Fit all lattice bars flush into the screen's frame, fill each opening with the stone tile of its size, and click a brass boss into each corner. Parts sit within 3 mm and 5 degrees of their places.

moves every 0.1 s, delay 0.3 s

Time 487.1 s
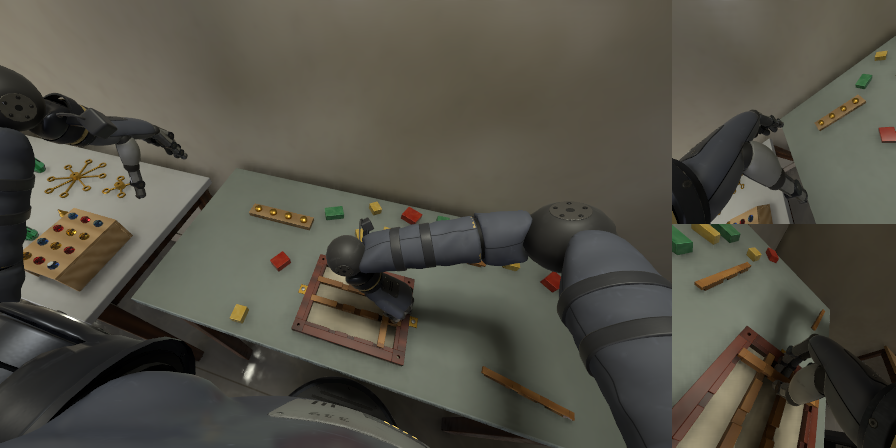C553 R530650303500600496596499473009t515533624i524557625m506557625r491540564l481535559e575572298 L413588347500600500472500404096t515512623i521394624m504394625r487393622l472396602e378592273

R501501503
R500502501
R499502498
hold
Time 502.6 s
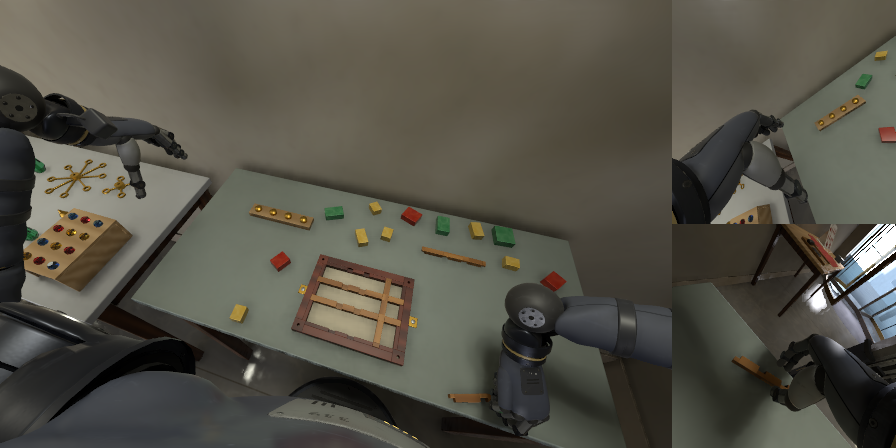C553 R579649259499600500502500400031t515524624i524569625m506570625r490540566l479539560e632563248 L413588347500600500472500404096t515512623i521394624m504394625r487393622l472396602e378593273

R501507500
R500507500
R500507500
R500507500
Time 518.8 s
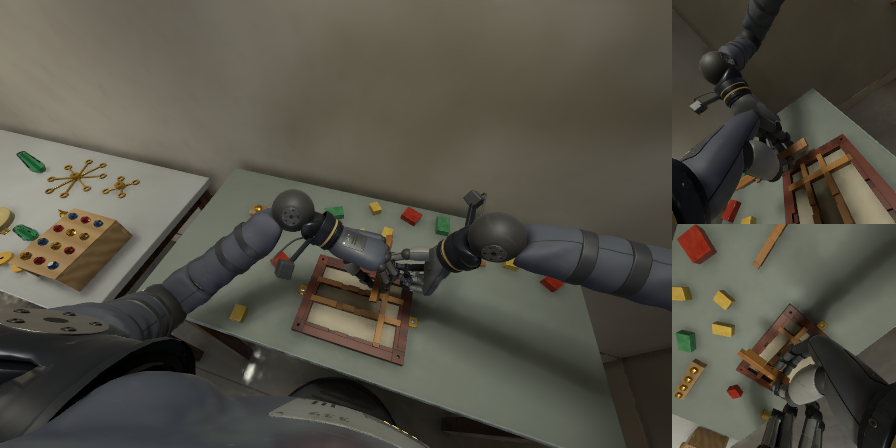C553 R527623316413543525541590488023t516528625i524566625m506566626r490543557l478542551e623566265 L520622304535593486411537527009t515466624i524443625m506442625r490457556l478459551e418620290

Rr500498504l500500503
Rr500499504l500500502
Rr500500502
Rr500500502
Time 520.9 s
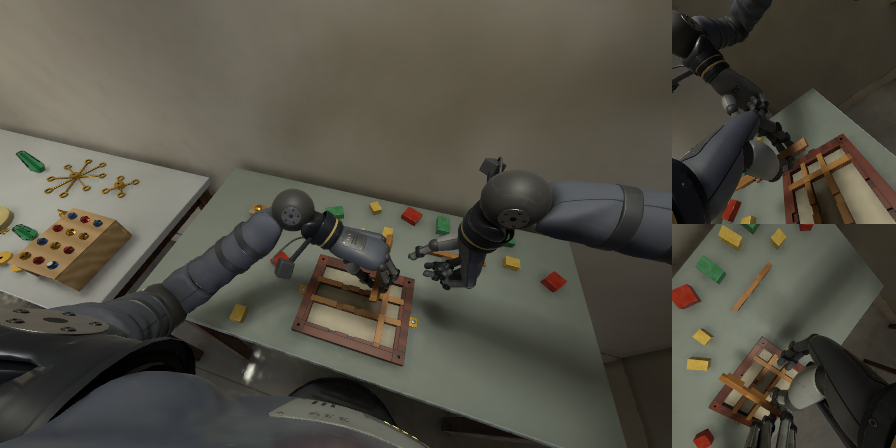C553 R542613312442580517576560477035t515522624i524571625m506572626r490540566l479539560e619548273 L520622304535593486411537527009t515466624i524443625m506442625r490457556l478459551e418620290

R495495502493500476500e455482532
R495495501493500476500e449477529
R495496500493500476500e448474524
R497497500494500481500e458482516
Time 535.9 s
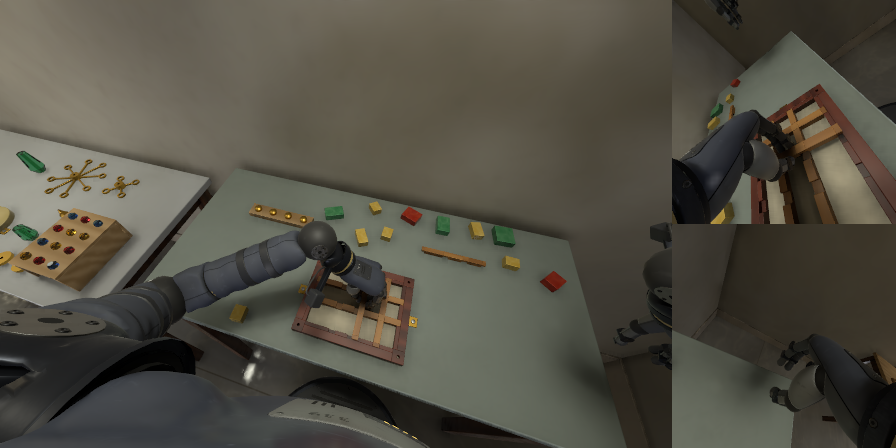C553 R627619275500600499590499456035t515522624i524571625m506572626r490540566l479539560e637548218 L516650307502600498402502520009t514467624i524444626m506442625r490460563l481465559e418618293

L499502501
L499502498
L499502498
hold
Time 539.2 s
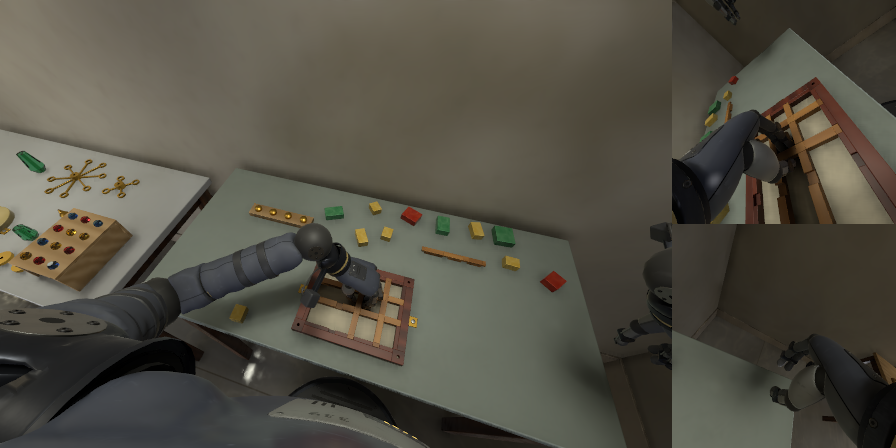C553 R627619275500600499590499456033t516523624i524570625m506571626r490540566l479539560e637548218 L514654308502600498402502521020t514471625i524438626m506436625r490460563l480464559e416618292

Ll500499500
Ll500499500
L500499500501500500500
L500494500502500501500l500499500
L500486500502500502500l500499500
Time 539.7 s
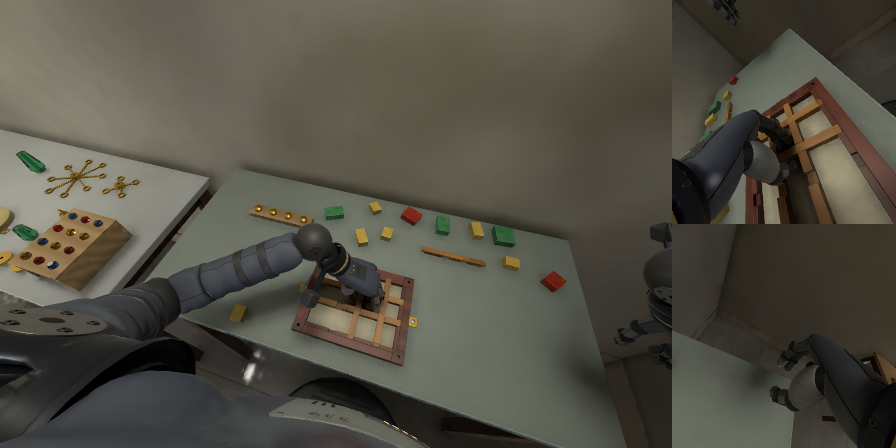C553 R627619275500600499590499456033t516523624i524570625m506571626r490540566l479539560e637548218 L514654308502600498402502521025t515473625i524433625m506433625r490460566l479462559e416618292

L498476500
R499500502500499500500 L493470502
R494502508500495500500 L478469507500498500500
R488505516500489500500 L462472512500496500500
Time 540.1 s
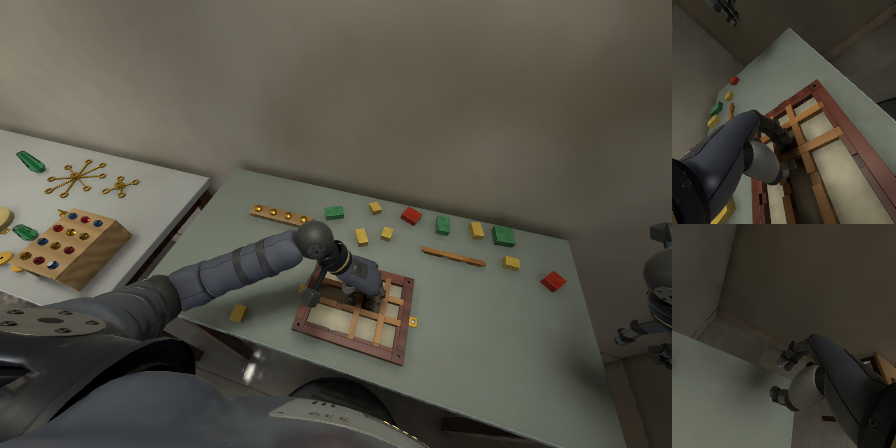C553 R627619275500600499590499456033t516523624i524570625m506571626r490540566l479539560e637548218 L514648308500600500402500521025t515473625i524433625m506433625r490460566l479461560e417616294

R481508525500482500500 L449479514500494500500
R477511532500476500500 L444485516500492500500
R473513537500472500500 L443487516499490500500e449467478
R472514540500470500500e495501536 L444488516499487500500
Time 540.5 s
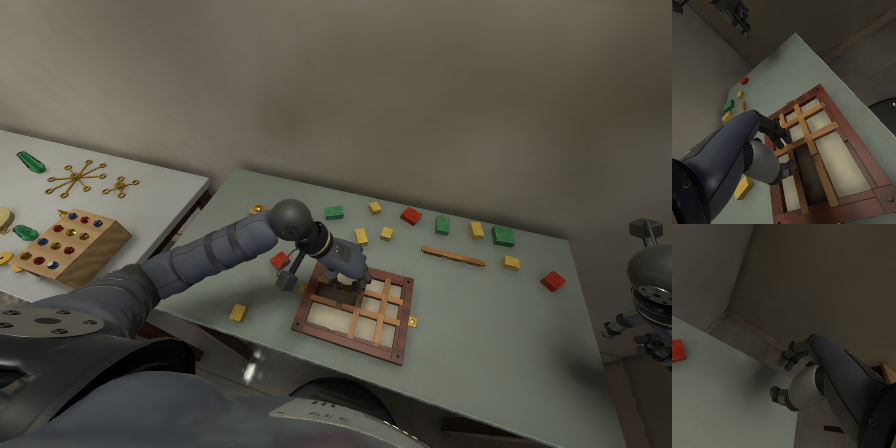C553 R622621281500600499596500471033t516523624i524570625m506571626r490540566l479539560e637546225 L499636312500600500401500515025t515473625i524433625m506433625r490460566l479461560e403608294

R471514542500470501500e493506535 L444489516500484500500
R472514540501471501500 L446490515500483500500
R478510531501477500500 L458492512500485501500
R485507522501484500500 L470494509500488501500
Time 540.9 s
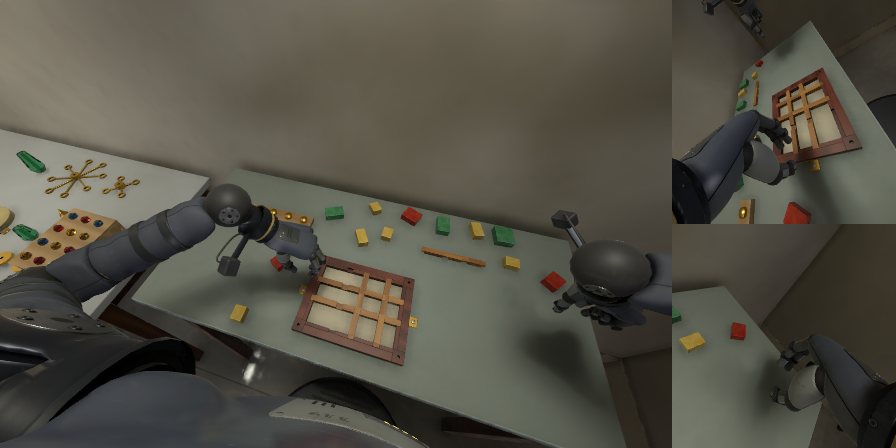C553 R611627298500600499599500514033t516523624i524570625m506571626r490540566l479539560e635546241 L474631319501600500400501496025t515473625i524433625m506433625r490460566l479461560e381591283

R489506518501487500500 L476495507500490500500
R489506517500487501500 L478496506500491500500
R488506518500486501500 L477496506500490500500e502406514
R483508524501483500500 L469494509500485500500
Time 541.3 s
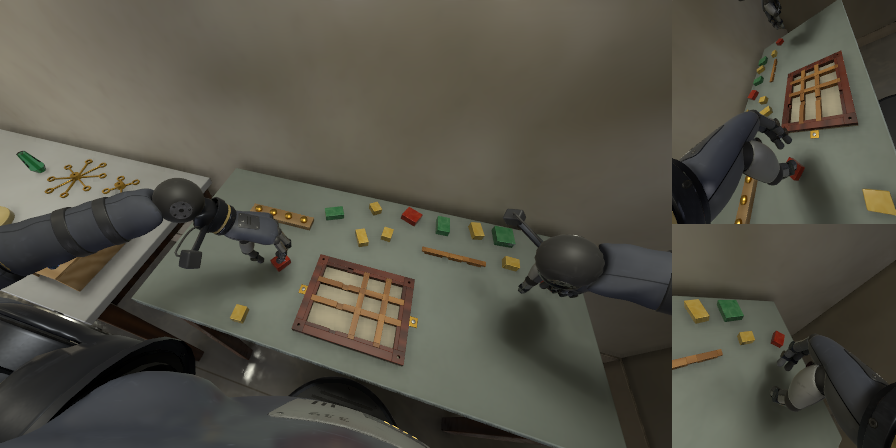C553 R603631310501600499591499541033t516523624i524570625m506571626r490540566l479539560e632547250 L459628323501600500403501477025t515473625i524433625m506433625r490460566l479461560e370566277

R480511529500479500500 L459491514500479500500
R477512534500475500500 L454490515500475500500
R473514538501472500500e487503524 L450489514500472500500
R473517537501472501500e486502525 L450490513500471501500
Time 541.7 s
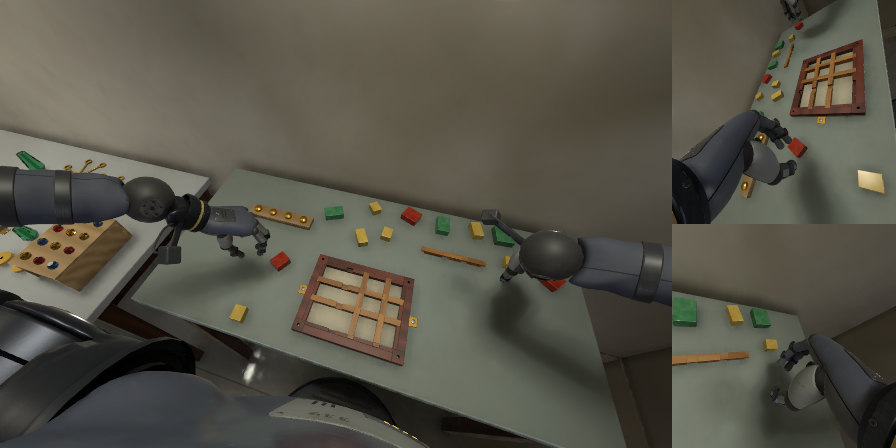C553 R595635320500600499578500563033t516523624i524570625m506571626r490540566l479539560e629548257 L446625327501600500410500456025t515473625i524433625m506433625r490460566l479461560e372530280

R476520533500473501500e487508521 L455491513500472501500e525454503
R483522527500477500500e492518512 L463493511500475501500e527463509
R490524517500482500500e496522505 L470494509500478501500e524472509
R495518507501489501500e498514502 L479495506500485500500e518481509
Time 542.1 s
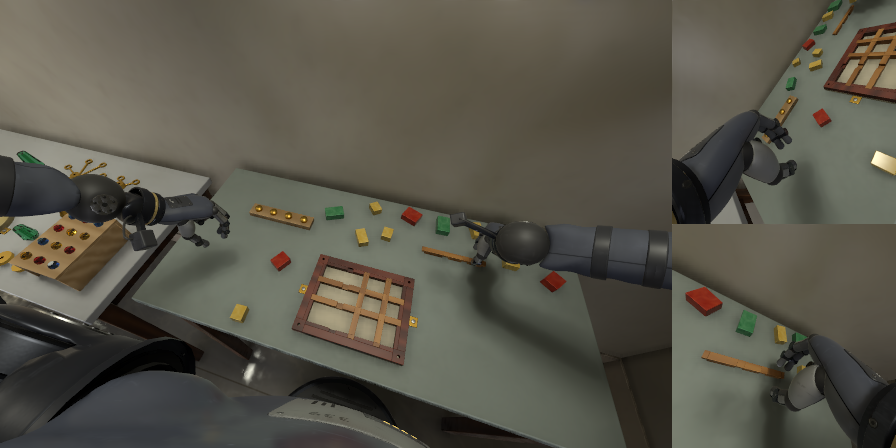C553 R585642335501600499546501589033t516523624i524570625m506571626r490540566l479539560e624550267 L426621333501600500437500423025t515473625i524433625m506433625r490460566l479461560e380511276

R498509501 L490497502500493500500e509491505
R500502500501499500500 Le504497502
R500499500
hold
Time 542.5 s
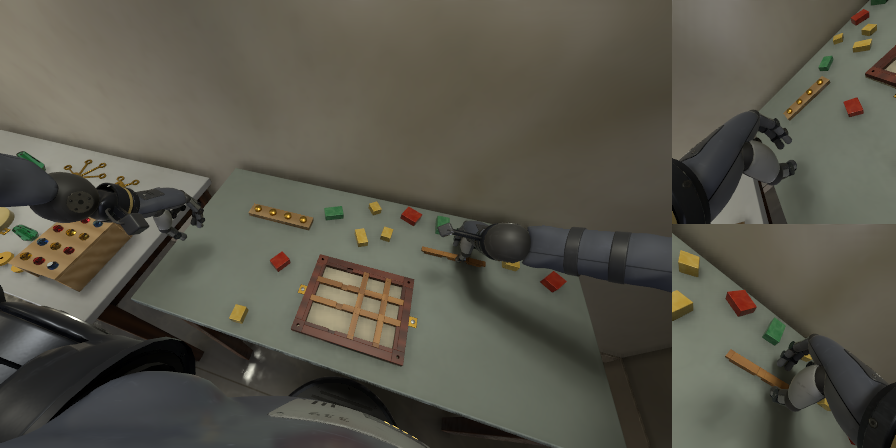C553 R581649340500600499529501596033t516523624i524570625m506571626r490540566l479539560e622556269 L416619336501600500456500410025t515473625i524433625m506433625r490460566l479461560e386503279

R501504500t499505500i500496500m500494500
R501512500
R501515499t500505500i500496500m500494500
R501512499t500505500i500496500m500494500
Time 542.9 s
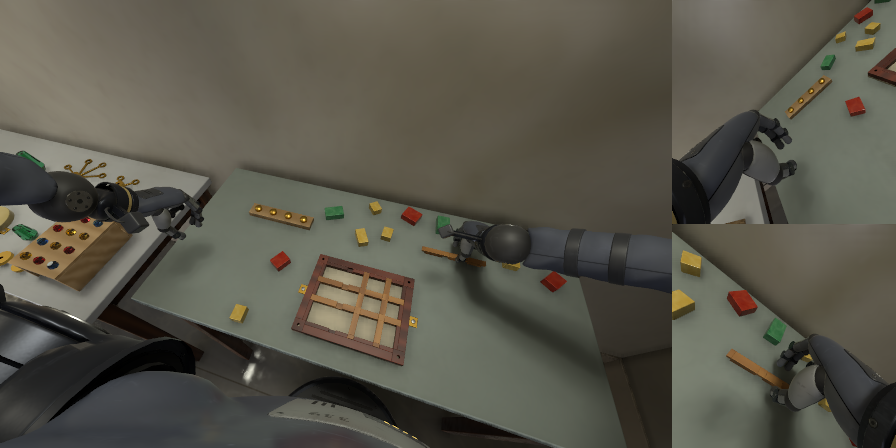C553 R581650340500600500529500596031t515524624i524570625m506570626r490540566l479539560e622556269 L416619336500600500456500410025t515473625i524433625m506433625r490460566l479461560e387502279

R500507500t500504500i500496500m500494500
Rt500504500i500495500m500494500
R500501500t500505500i500495500m500494500
Rt500505500i500495500m500494500
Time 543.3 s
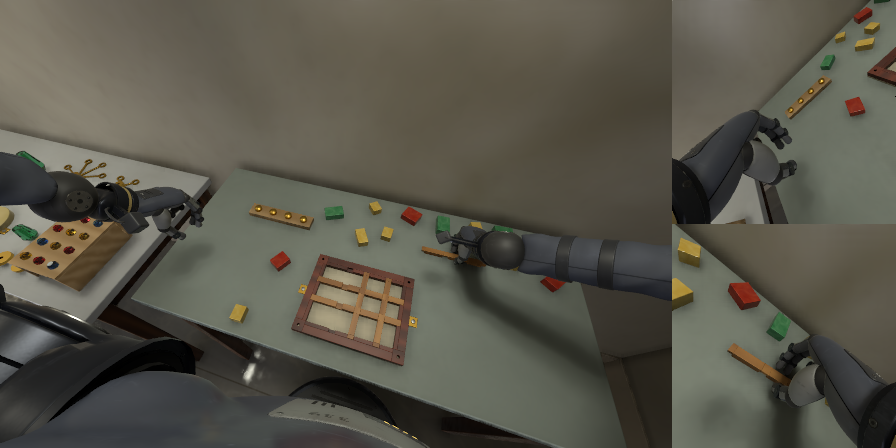C553 R581655340500600500529500596017t515530625i524564625m506562626r490540566l479539560e621560270 L416619336500600500456500410025t515473625i524433625m506433625r490460566l479461560e387502279

Rt500500499i500495500m500499499
Ri500495500
Rt501510497i499497499m500494497r500500499l500500499
Rt502520495i499495498m499491497r500500497l501500497
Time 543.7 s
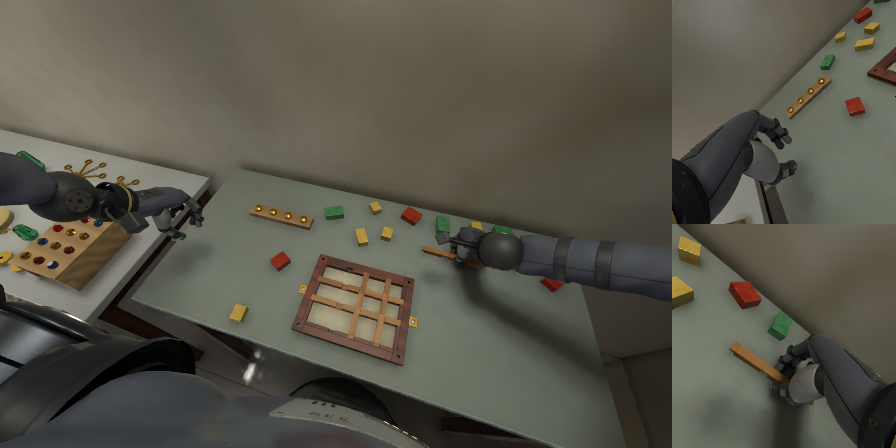C553 R581655340500600500529500596011t515532625i524559626m506558627r490540566l479539560e621560270 L416619336500600500456500410025t515473625i524433625m506433625r490460566l479461560e387502279

Rt503526491i498493496m499488495
Rt502524492i498491496r500500497l501501497
Rt502522492i498490496m499487494r500500497l501501497
Rl502498500
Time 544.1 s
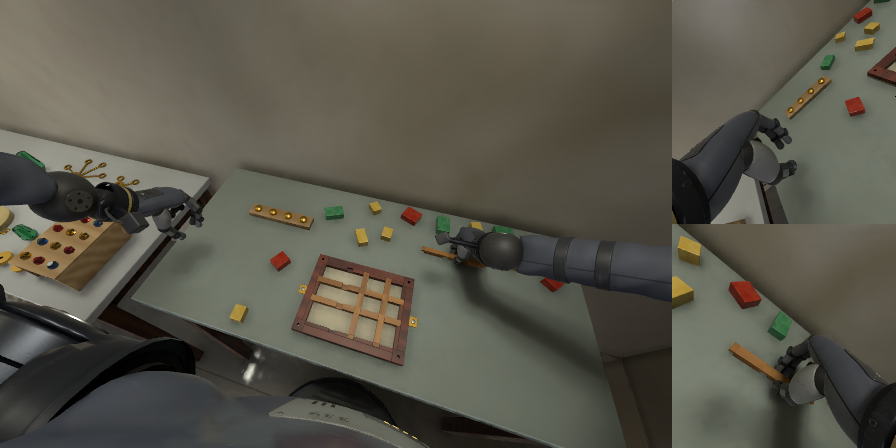C553 R581655340500600500529500596009t515534624i524558626m506557626r490540564l479539558e621560270 L416619336500600500456500410025t515473625i524433625m506433625r490460566l479461560e387502279

Rl501498501
hold
Rm501489495l501499502
hold
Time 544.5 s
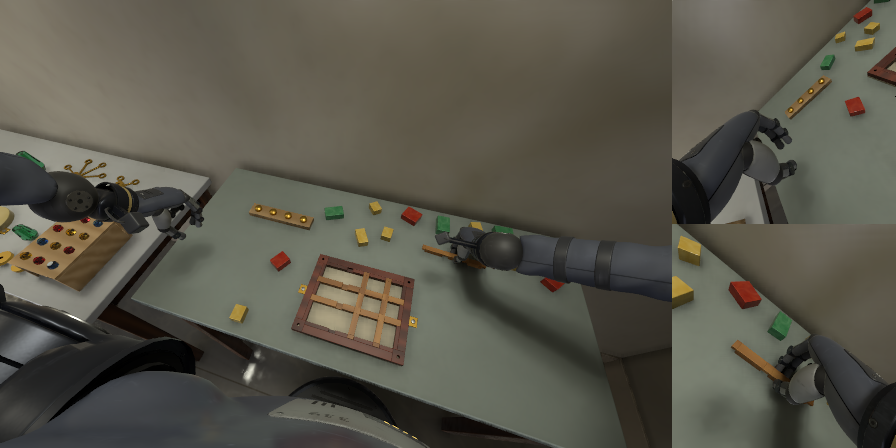C553 R581655340500600500529500596008t515534624i523559625m505557626r490540561l480538556e621560270 L416619336500600500456500410025t515473625i524433625m506433625r490460566l479461560e387502279

hold
hold
hold
hold
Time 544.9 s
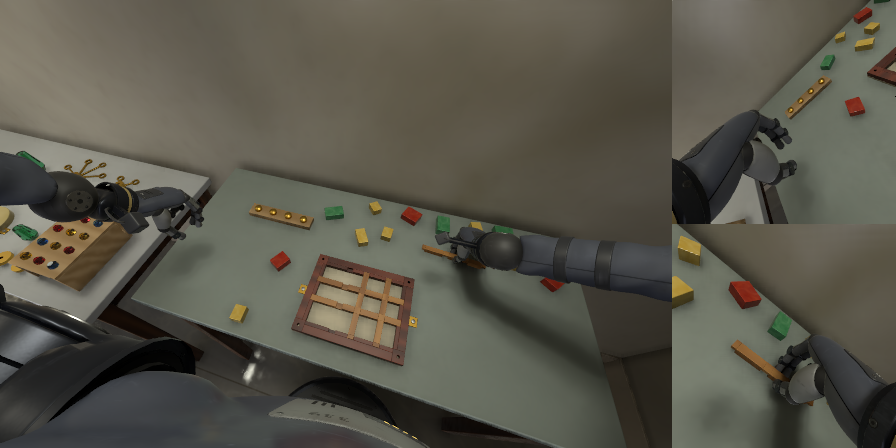C553 R581655340500600500529500596009t516534624i524559625m507557626r490540561l480537558e621560270 L416619336500600500456500410025t515473625i524433625m506433625r490460566l479461560e387502279

hold
R500492500
R499483499
R494474498500495501500
R486471494500488501500e508487489
R468477488500479500500e505493493
R453486483500473500500
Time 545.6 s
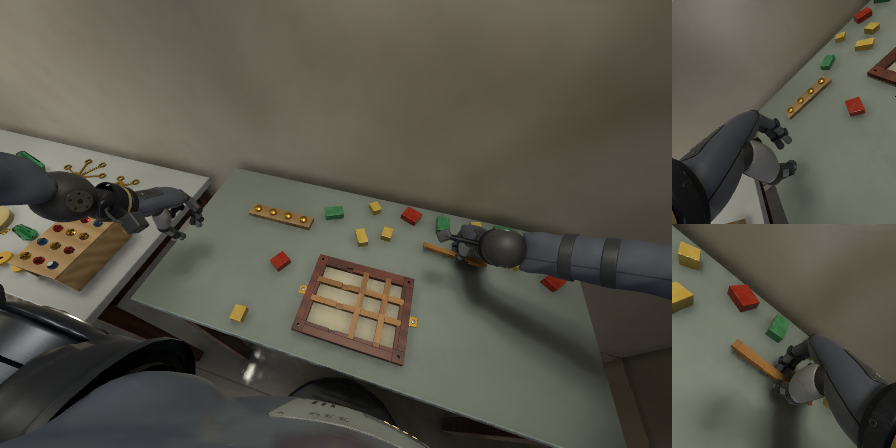C553 R581650339500600500528500596009t516534624i524559625m507557626r490540561l480537558e622556268 L416619336500600500456500410025t515473625i524433625m506433625r490460566l479461560e387502279

R444493480500469500500e496501506
R441497480500468500500e492505511
R441500479500468500500
R442500479500468501500e485503519 L500500500
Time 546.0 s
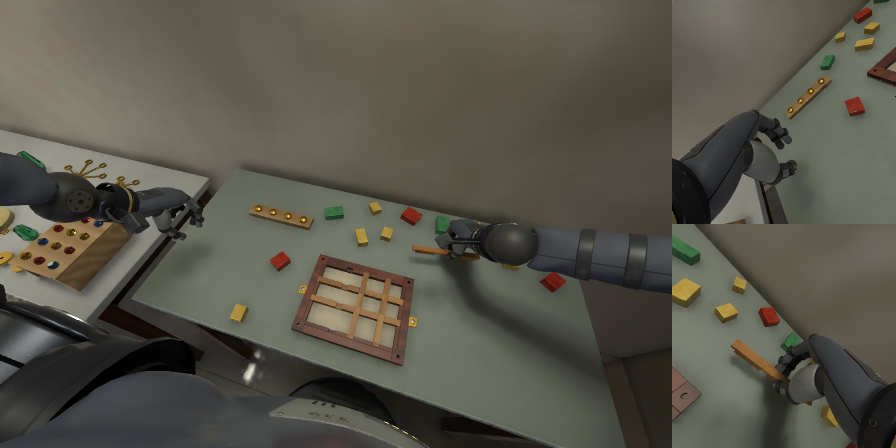C553 R565642334500600500495500600009t516534624i524559625m507557626r490540561l480537558e623554268 L416619336500600500456500410025t515473625i524433625m506433625r490460566l479461560e387502279

R442500479500467501500e480502523
R441500479500468500500
R442500479500468500500
R444502480499469500500
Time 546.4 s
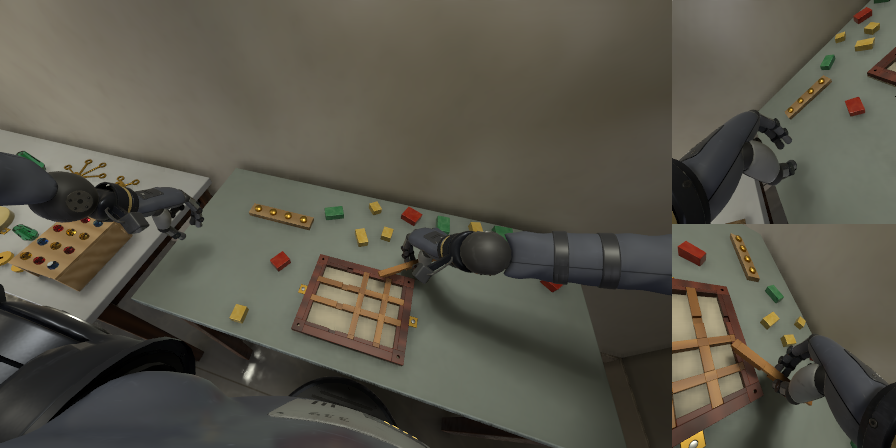C553 R540642325500600500449500586009t516534624i524559625m507557626r490540561l480537558e616555276 L416619336500600500456500410025t515473625i524433625m506433625r490460566l479461560e387502279

R450504482500472501500
R457507484500476501500
R470513489500481500500
R482516494500487500500
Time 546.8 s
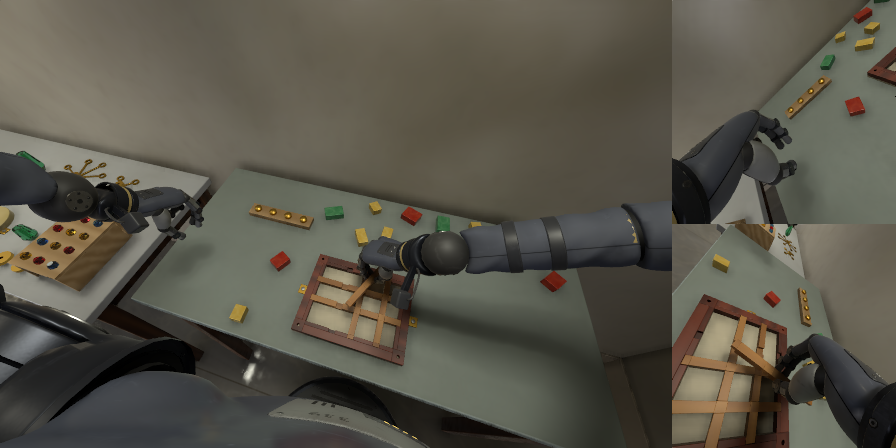C553 R515642316501600500415500553009t516534624i524559625m507557626r490540561l480537558e599549290 L416619336500600500456500410025t515473625i524433625m506433625r490460566l479461560e387502279

R492512497500494501500
R498504499500498501500
R501500499
hold
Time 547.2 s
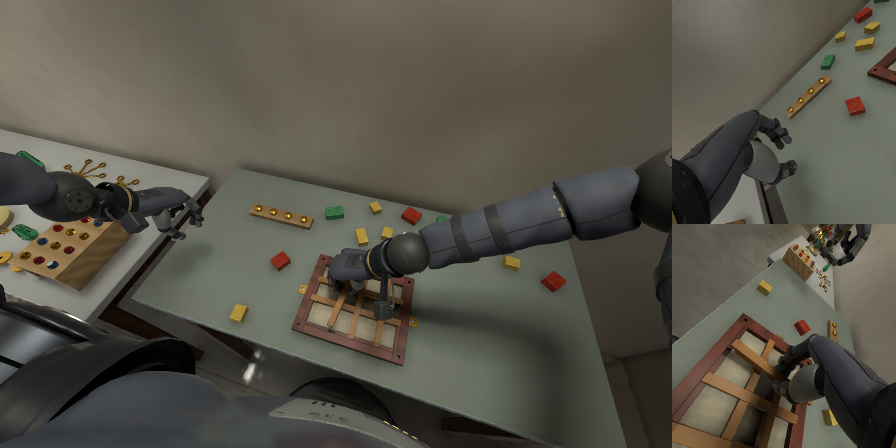C553 R504648312500600500404500529009t516534624i524559625m507557626r490540561l480537558e587548297 L416619336500600500456500410025t515473625i524433625m506433625r490460566l479461560e387502279

R501500499500500500500
R504501497502496500500
R507502495503492500500
R506502496502494501500
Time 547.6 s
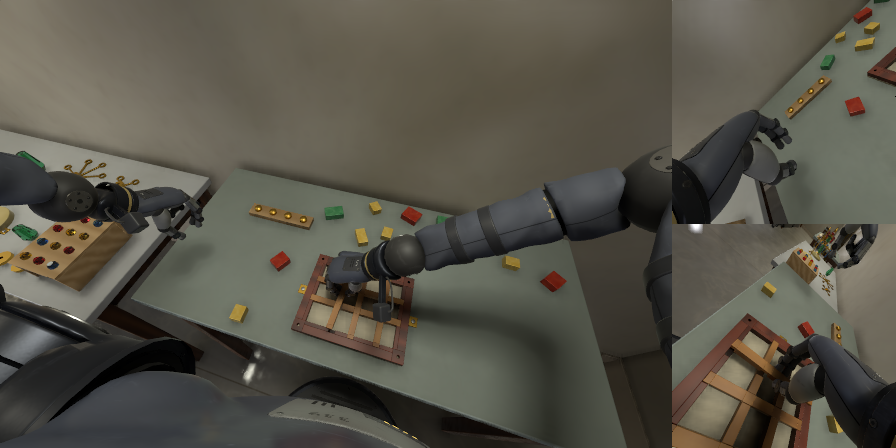C553 R503648311500600500404499529009t516534624i524559625m507557626r490540561l480537558e587548297 L416619336500600500456500410025t515473625i524433625m506433625r490460566l479461560e387502279

hold
R500503500500500500500
R499504500
R499504500
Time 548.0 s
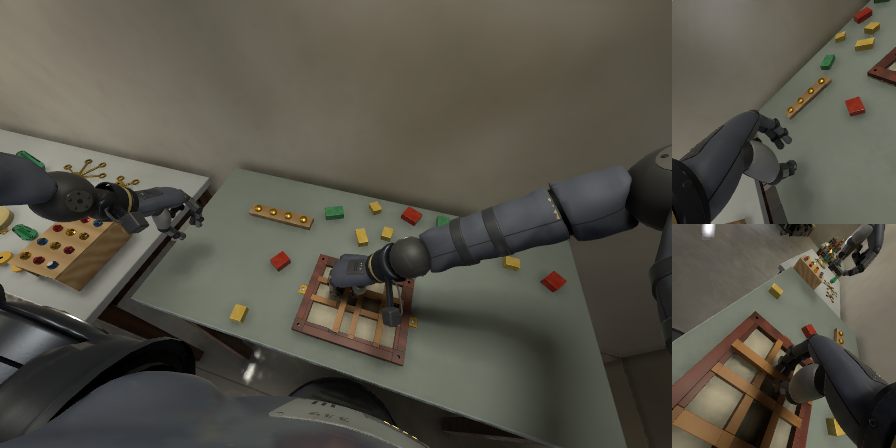C553 R505649310499600503402498521009t516534624i524559625m507557626r490540561l480537558e588548296 L416619336500600500456500410025t515473625i524433625m506433625r490460566l479461560e387502279

R500502500
R501501501
R502501503
R502501504
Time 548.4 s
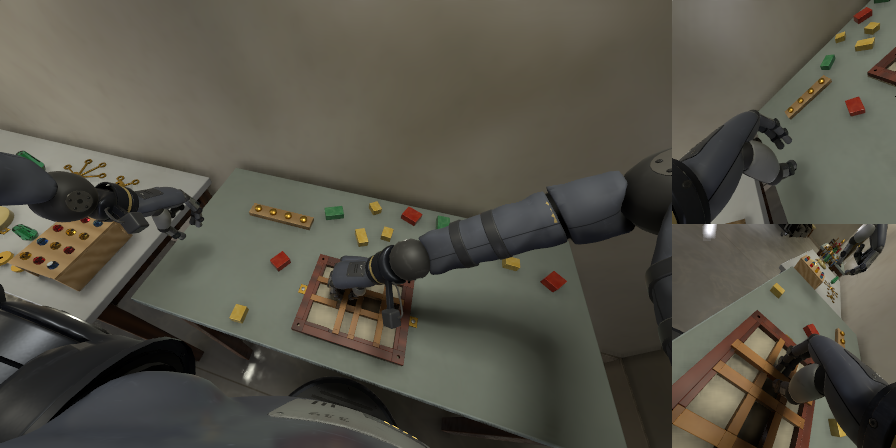C553 R505650310499600503402498521009t516534624i524559625m507557626r490540561l480537558e588549296 L416619336500600500456500410025t515473625i524433625m506433625r490460566l479461560e387502279

R501501503
R500502500
R499502498
R499501498
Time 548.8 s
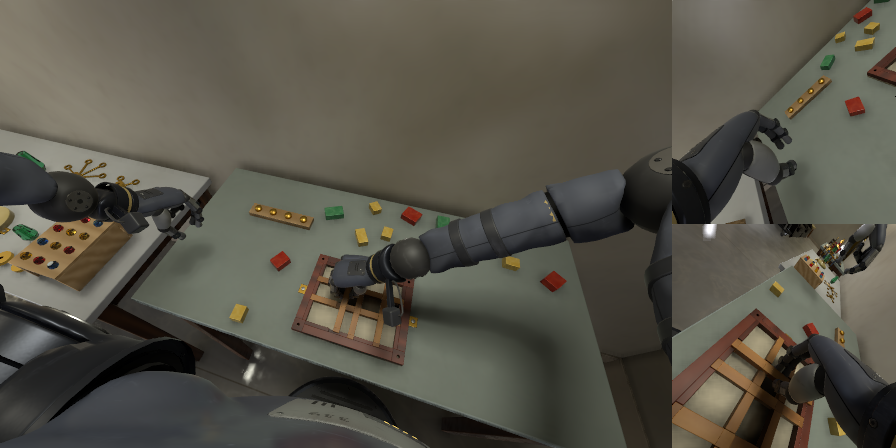C553 R506650311499600503402498521009t516534624i524559625m507557626r490540561l480537558e587548297 L416619336500600500456500410025t515473625i524433625m506433625r490460566l479461560e387502279

hold
hold
hold
R500500499
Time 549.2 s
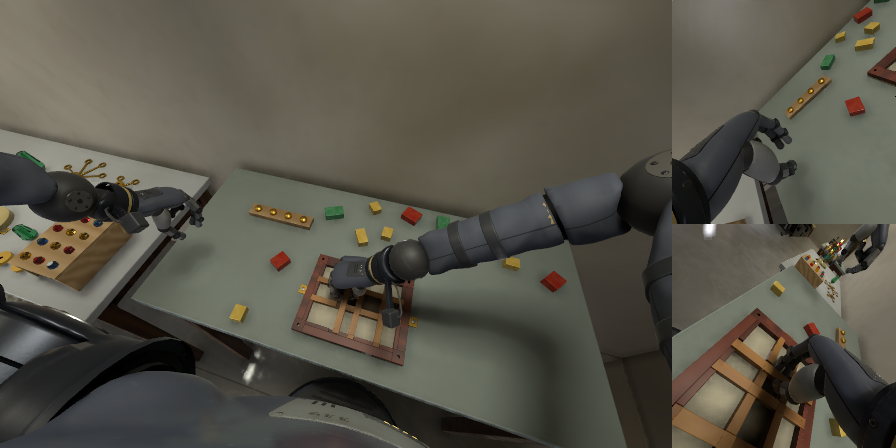C553 R505651310499600503402498522009t516534624i524559625m507557626r490540561l480537558e588550296 L416619336500600500456500410025t515473625i524433625m506433625r490460566l479461560e387502279

R499501499499500498500
R497503500498500495500
R495504501498500493500
R495503501498500493500
R497502501499500495500
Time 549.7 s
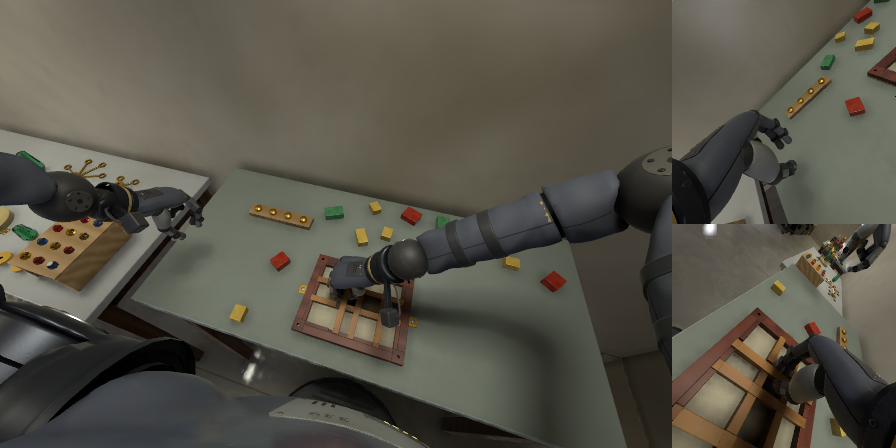C553 R505652310502600502402502522009t516534624i524559625m507557626r490540561l480537558e584547298 L416619336500600500456500410025t515473625i524433625m506433625r490460566l479461560e387502279

R499502502
R499501502500500499500
R498501502
R497502502
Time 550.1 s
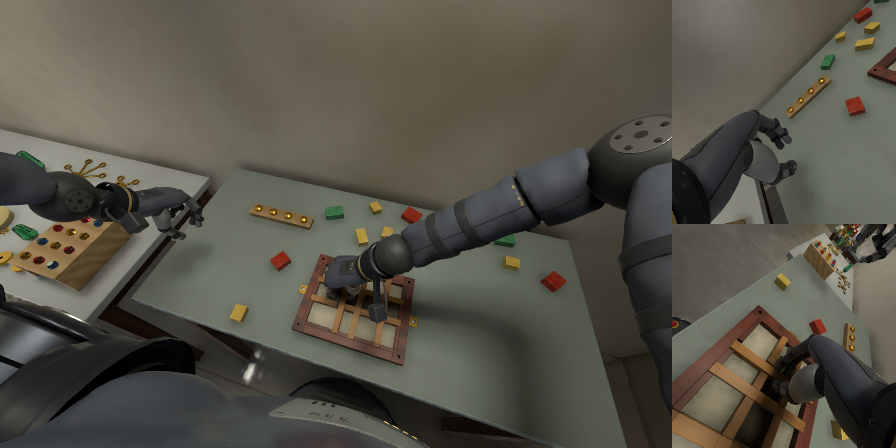C553 R504652311509600500403509522008t516534624i524558625m507557626r490540561l480537558e576542300 L416619336500600500456500410025t515473625i524433625m506433625r490460566l479461560e387502279

R496502501
R497502500500500502500
R500501499501500505500 L500500500
R502501499502500507500
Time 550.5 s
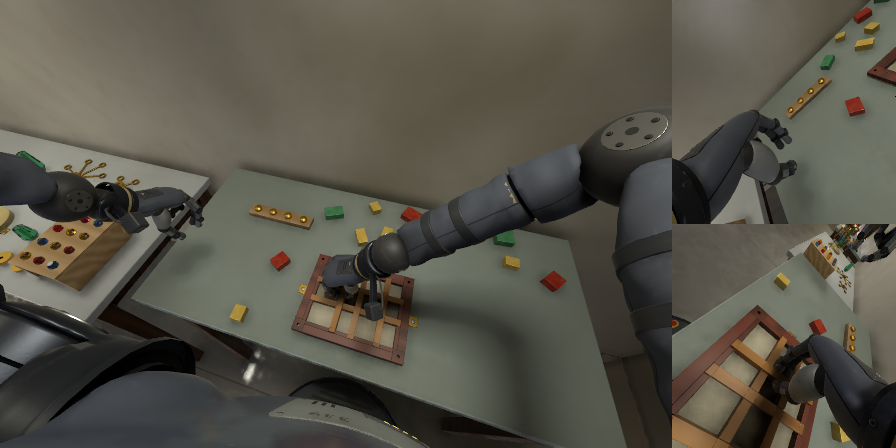C553 R503653312510599500403510522009t516534625i524558625m507557626r490540561l480537558e573542301 L416619336500600500456500410025t515473625i524433625m506433625r490460566l479461560e387502279

R503502499503500508500
R503502499502500506500
hold
hold
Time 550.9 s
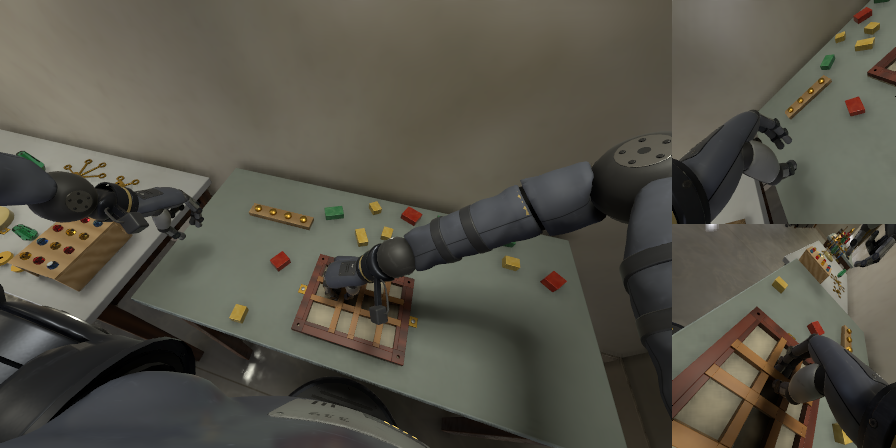C553 R503653311501600503402501522009t516534625i523558625m507557626r490540561l480537558e584550298 L416619336500600500456500410025t515473625i524433625m506433625r490460566l479461560e387502279

hold
hold
hold
R501500500
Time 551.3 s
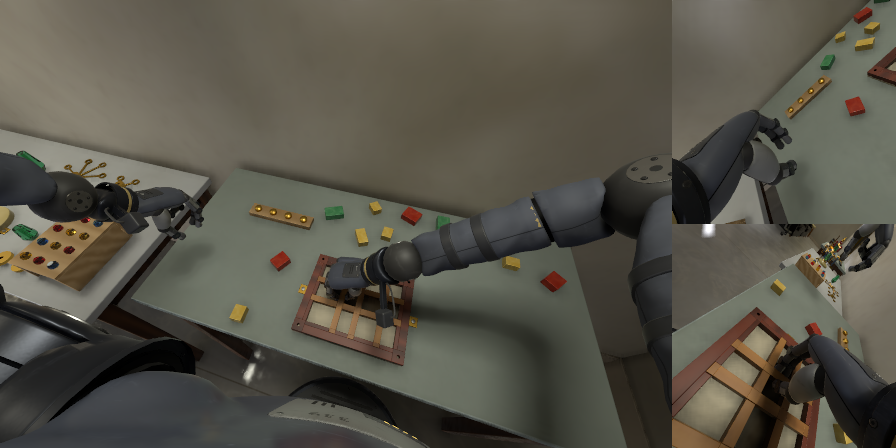C553 R503654311499600503402498522009t516534625i524558625m507557626r490540561l480537558e586552297 L416619336500600500456500410025t515473625i524433625m506433625r490460566l479461560e387502279

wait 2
Rt500511497i499495499m499494498l500499501
Rt499500500i500499500m500499500l500500501
Rt500498500i500501500m500501500l500501500
Rt500497500i500502500m500503500l500501500
R501500499t500497499i500504499m500504499
Rt500493500i500508500m500510499r500500501
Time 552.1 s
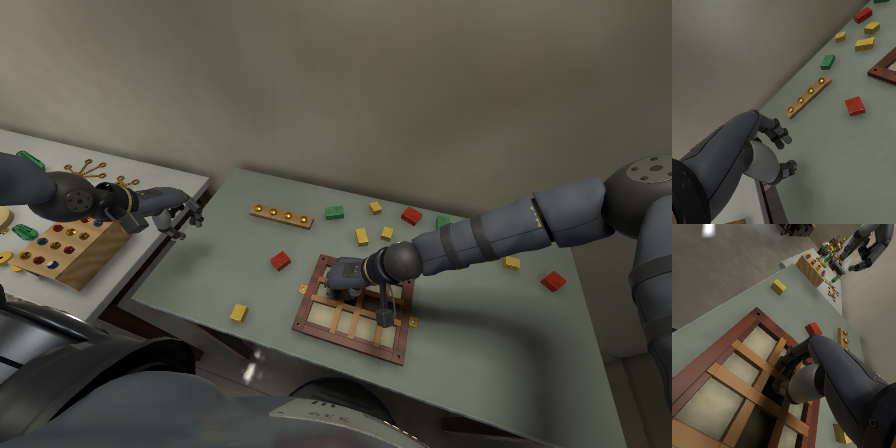C553 R503653311499600503402498522011t516533625i524559626m507558627r490540561l480536558e586552297 L416619336500600500456500410025t515473625i524433625m506433625r490460566l479461560e387502279

Rt500486500i500516500m500516499r500500502l500501501
Rt499482500i500519500m499519499r500501503
Ri500513500r500501503
Rr500500502l500501501
